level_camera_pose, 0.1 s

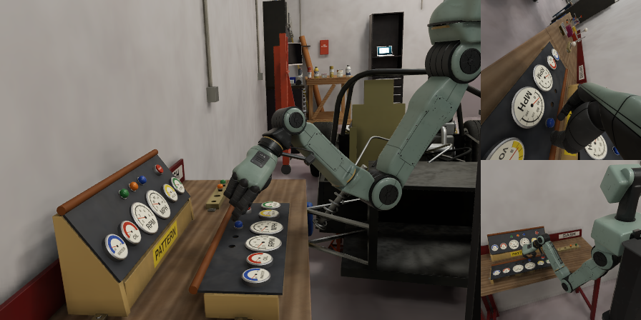R -19 356 970, -45 88 17, -39 -2 -92, 13, tips 20 33 148, 21 79 150, 8 53 82, -14 49 75. Base. Camera 450, -1 23 97, 100 5 0
R495589493455588517461498408013t500500500i500500500m500500500r500500500 B500500500

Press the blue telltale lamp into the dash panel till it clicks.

R496589495455588517461498408013m500500506r500499504
